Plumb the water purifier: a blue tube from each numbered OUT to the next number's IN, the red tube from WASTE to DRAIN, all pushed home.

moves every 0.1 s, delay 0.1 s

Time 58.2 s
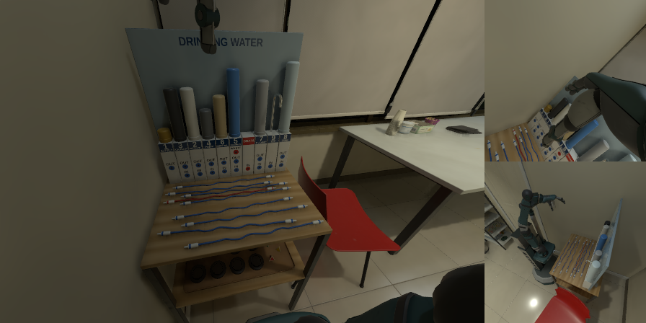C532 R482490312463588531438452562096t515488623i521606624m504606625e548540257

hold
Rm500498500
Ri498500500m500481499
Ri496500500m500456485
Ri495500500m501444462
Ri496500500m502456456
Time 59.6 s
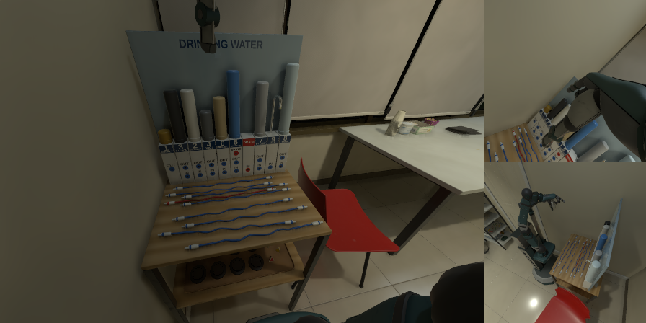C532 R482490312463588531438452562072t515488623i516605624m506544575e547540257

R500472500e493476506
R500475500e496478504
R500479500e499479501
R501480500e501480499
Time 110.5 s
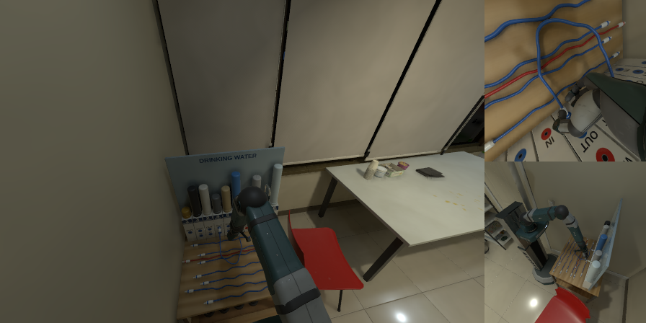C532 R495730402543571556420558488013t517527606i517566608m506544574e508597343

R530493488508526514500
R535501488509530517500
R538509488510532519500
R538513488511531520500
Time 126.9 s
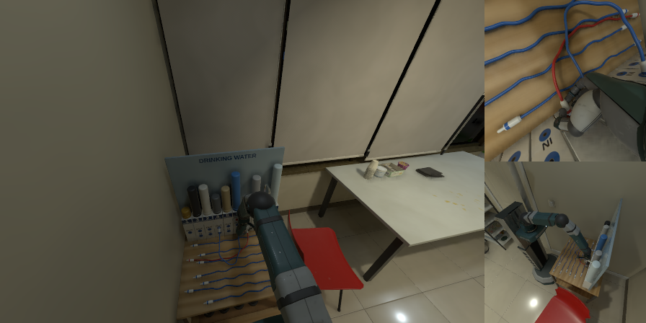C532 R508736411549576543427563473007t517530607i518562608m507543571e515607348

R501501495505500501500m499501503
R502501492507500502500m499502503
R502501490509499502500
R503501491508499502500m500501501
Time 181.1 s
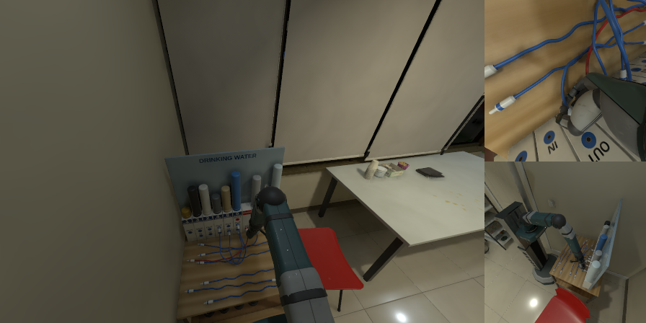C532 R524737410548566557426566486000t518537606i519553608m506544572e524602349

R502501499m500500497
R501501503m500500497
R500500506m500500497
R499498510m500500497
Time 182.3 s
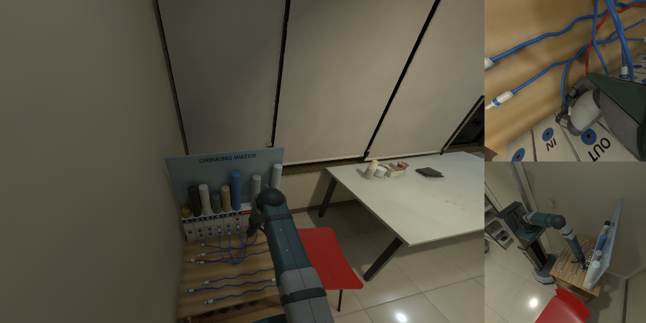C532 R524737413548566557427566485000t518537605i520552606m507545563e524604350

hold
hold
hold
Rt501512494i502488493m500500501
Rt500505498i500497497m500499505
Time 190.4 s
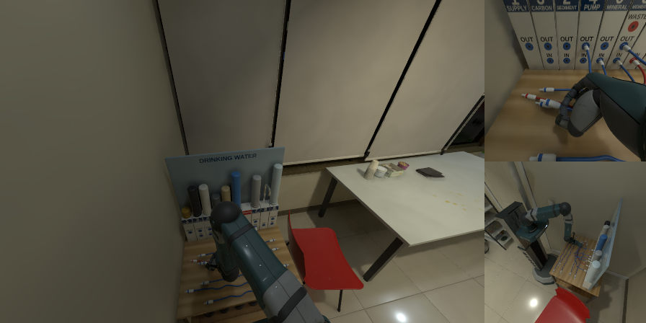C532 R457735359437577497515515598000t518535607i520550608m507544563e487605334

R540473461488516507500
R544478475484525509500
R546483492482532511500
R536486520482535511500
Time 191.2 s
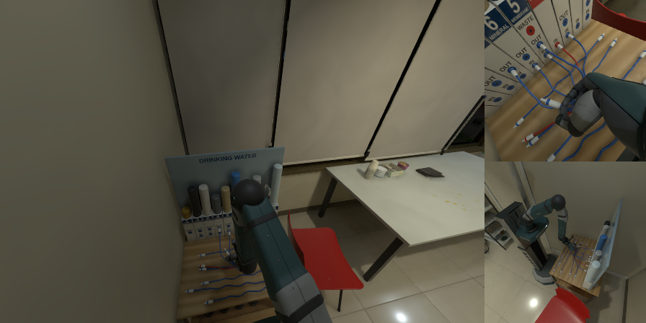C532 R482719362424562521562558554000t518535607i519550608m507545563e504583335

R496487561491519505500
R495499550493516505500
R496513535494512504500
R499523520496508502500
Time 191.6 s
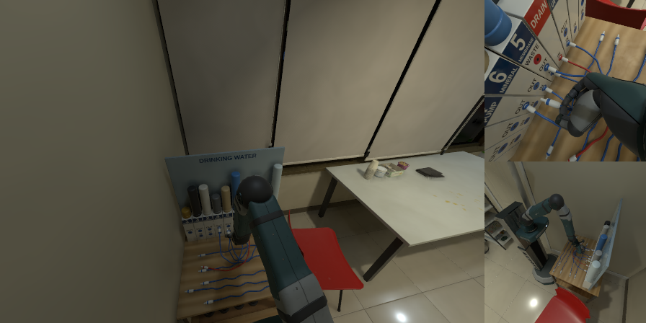C532 R480715388427559535568570524000t518535607i519550608m507545563e508580335

R500524511498505502500
R500517508499503501500t502514492i503487491
R499508508t501509495i502491494
R500502506t501508496i502493495
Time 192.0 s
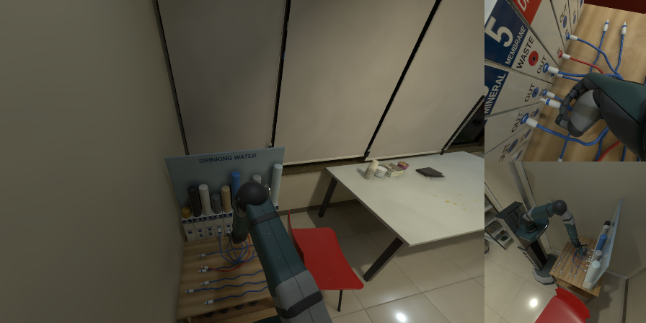C532 R479723394429559538568572517000t518535607i519550608m507545563e507589340

hold
hold
hold
hold
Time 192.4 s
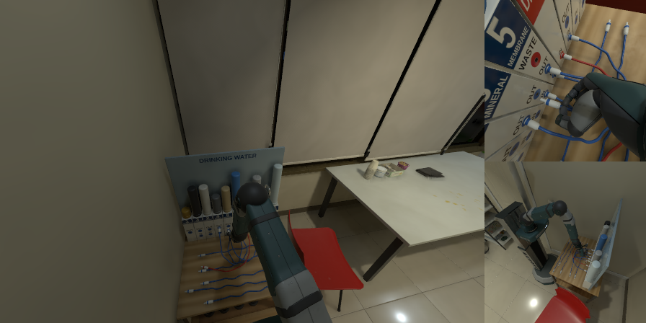C532 R479724395429559538568572517000t518535607i519550608m507545563e507590340

R500500501500502501500
R500501503500503501500
R500502504500503502500
R501501504500504502500
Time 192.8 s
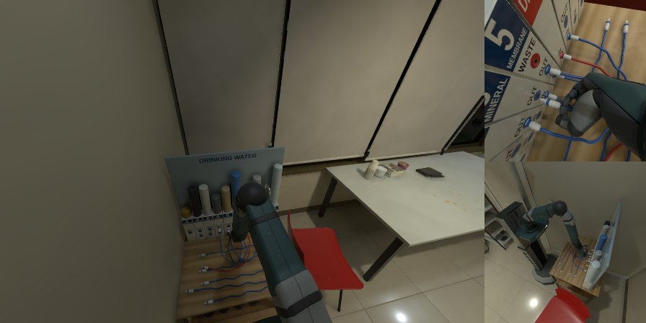C532 R479724396429558540567572515000t518535607i519550608m507545563e507591340

R501501503500503502500
R501501502500502501500
R500500501
hold
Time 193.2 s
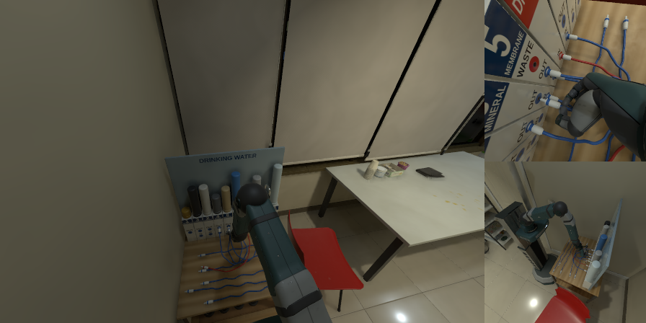C532 R480724397429556543566574512000t518535607i519550608m507545563e507592341

R500500500
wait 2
R500499501
hold
R500500502
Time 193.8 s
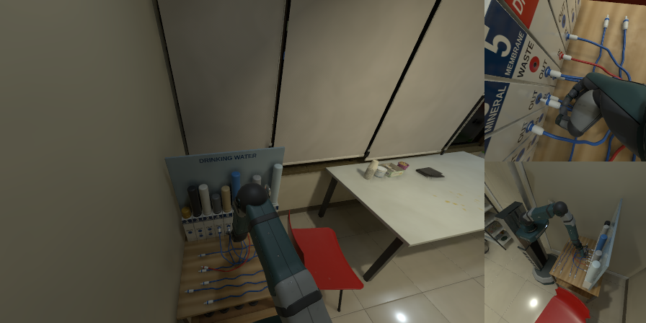C532 R480724397429556543566574512000t518535607i519550608m507545563e507592341

R500500503
R500500504
R499500504
R499499505
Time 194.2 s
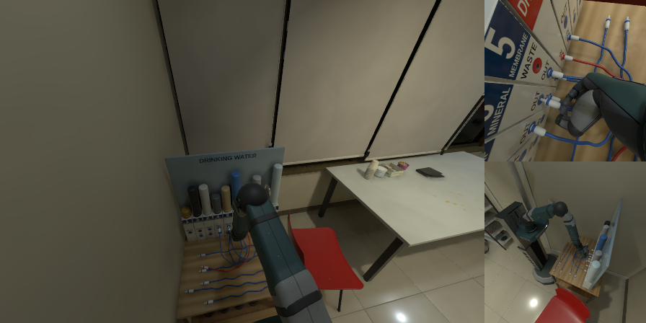C532 R480724398430556543566574512000t518535607i519550608m507545563e507592341

R498499506
R498499507t501509496i502491495
R498499507t501511495i502490494
R498499505t501512494i502489493
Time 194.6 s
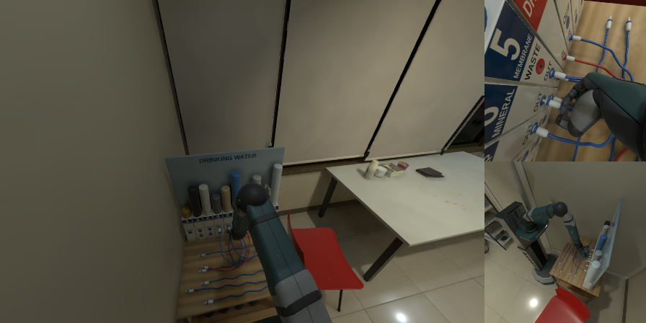C532 R479724400430557543566574512000t518535606i519551608m507545563e507592342

R498499505t502514493i503487492
Rt502515492i503486491
Ri503486490
hold
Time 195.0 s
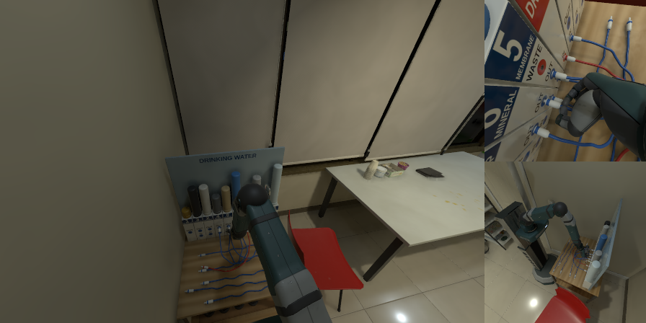C532 R479724401430557543567574512000t518535606i519550608m507545563e507592342

R497499507501501501500
R496499510502503502500
R495498513
R494497517501501501500t502515492
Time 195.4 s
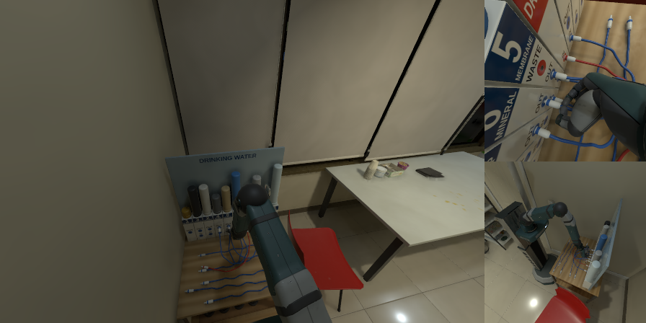C532 R479724401430555545566574511000t518535606i519550608m507545563e507593342

R493497519
R493495520
R493495520
R493496518
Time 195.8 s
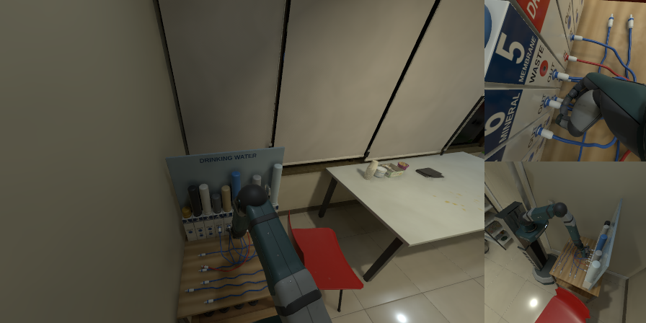C532 R479724403430555545566575510000t518535606i519551607m507545563e507594344

R496498510
R498500501
R499501500
hold
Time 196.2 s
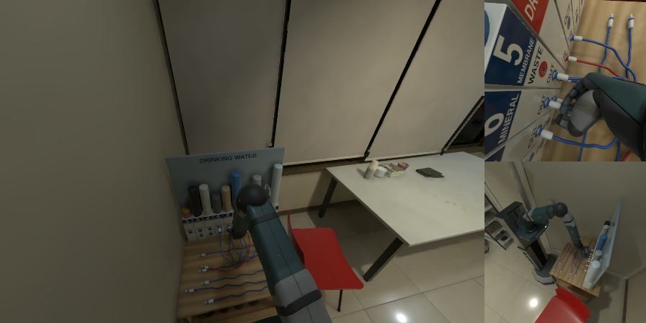C532 R479724402430554546565575511000t518535606i519550607m507545563e508593342

R498499501
hold
R501500501
hold
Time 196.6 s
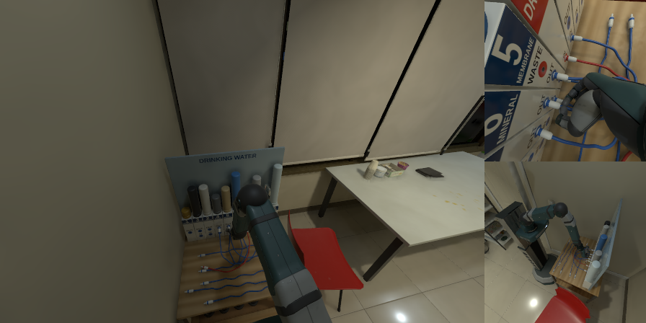C532 R479724401430554546565575511000t518535606i519550608m507545563e507593342

hold
R500500500
hold
R499500500t501513493i502490492m500500502
R498500500t501507497i501499497m500497504
Rt500501499i499507499m500499507
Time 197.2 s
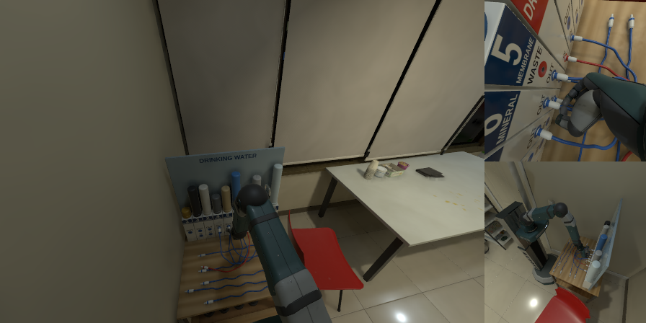C532 R479724401430555546565575511000t518535607i519550608m507545563e508593342

R498500501t500500499i499509500m500498508
Rt500499500i498508501m500500506
R499500500i498507501m500501505
Rm500500502
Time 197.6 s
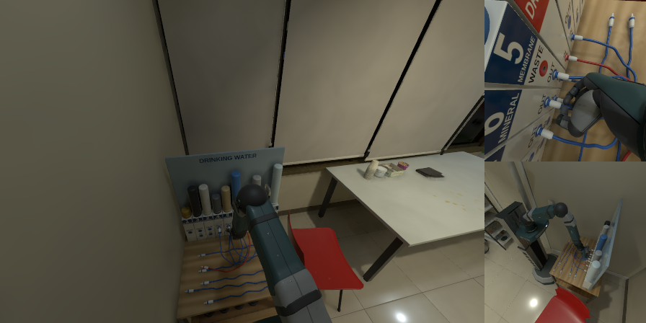C532 R479724402430554546565575511000t517535606i519558607m507542571e507593342

Rm500501502
R501497498t501500501
R502493496m499501502
R505487493i499500500m499500501
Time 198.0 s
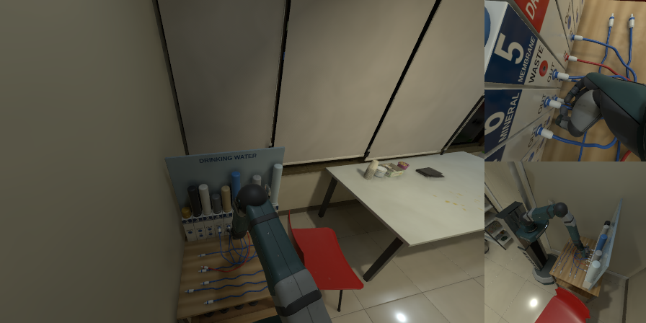C532 R479724401430554546565575511003t517534606i518562608m507543574e508593341

R507480490501499499500i500499501
R503474489503493497500i500498501
R497473487505485494500i500498500
R487484480508476490500i500498499
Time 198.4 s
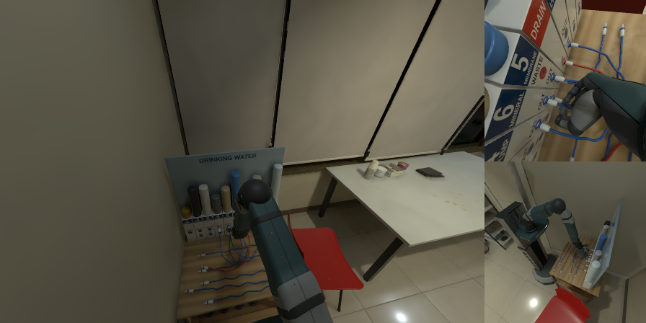C532 R481716398429555544566573516002t518535607i518561609m506543575e509585338

R477499471510468488500
R472507466512464486500
R472508465513464486500i500499500
R472508465514464486500
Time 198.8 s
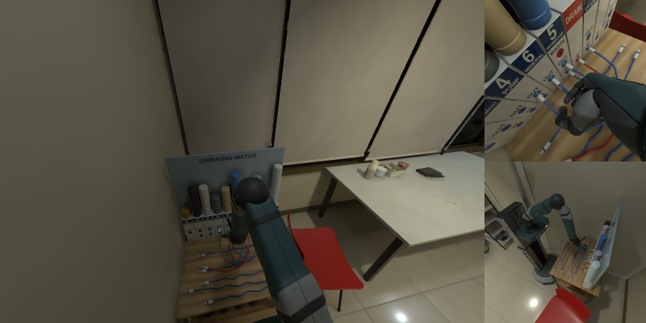C532 R473714386425563520562557554002t518535607i518560608m506543574e505581335

R472509465514464486500
R472515465515464486500
R473521466515465486500
R475527470515468487500
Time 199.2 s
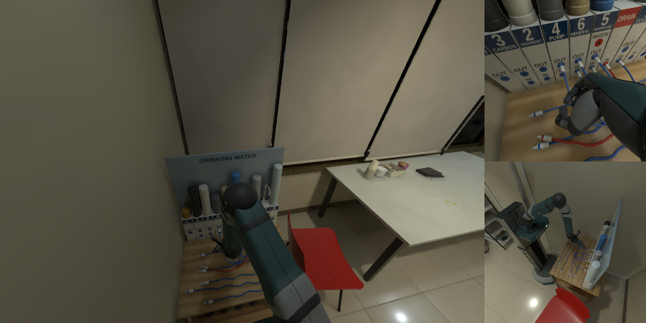C532 R462719370436577497532530590001t518535607i518560608m506543574e496585332

R478530475514471488500
R482528479512475490500
R486523482510480492500
R490517486508485495500
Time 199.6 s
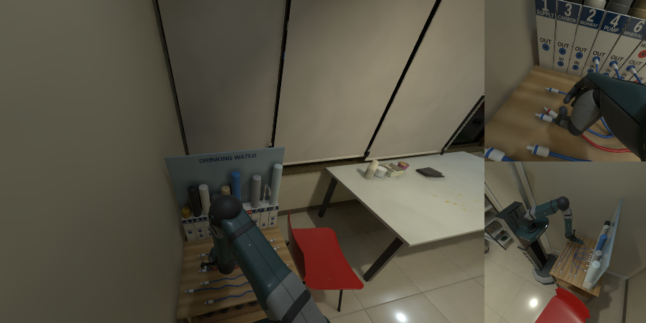C532 R454731359455588490494508599001t518535607i518560608m506543574e487596331

R492513491506490497500
R495507495503494498500
R498502498
hold
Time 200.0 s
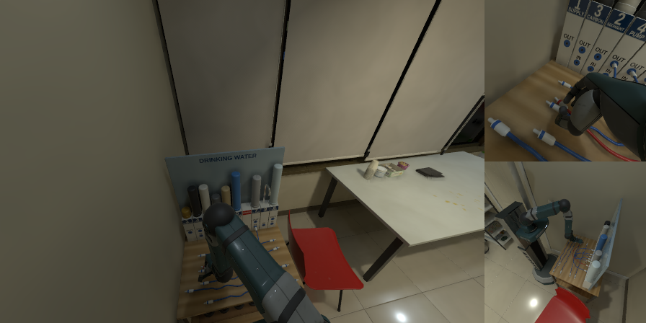C532 R451737355462592491478500598001t518535607i518560608m506543574e483602330

hold
R496503501
R491505501500499500500
R487507501500498500500
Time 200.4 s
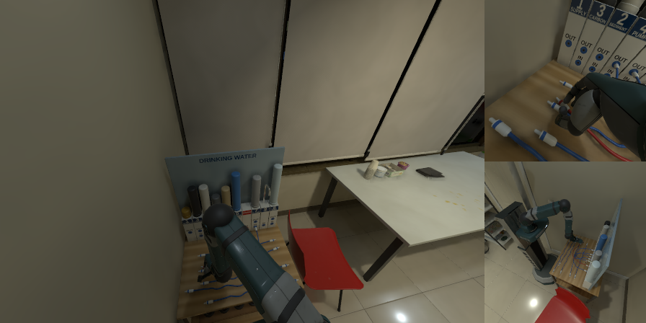C532 R449738355462592491477500597001t518535607i518560608m506543574e482602330

R486508502500498500500
R490509502
R495509501500499500500
R498508500
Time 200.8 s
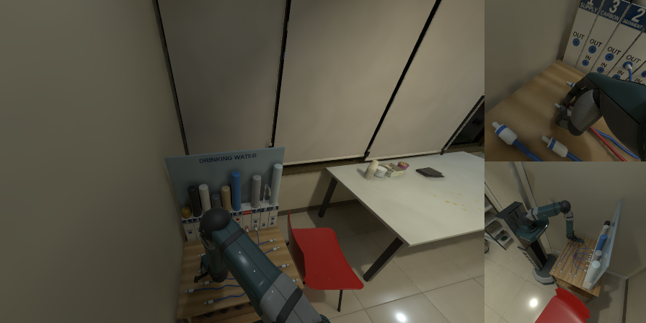C532 R445742356462592490474500597001t518535607i518560608m506543574e480606329

R500506499
R501503496
R501500493500499500500
R502500489
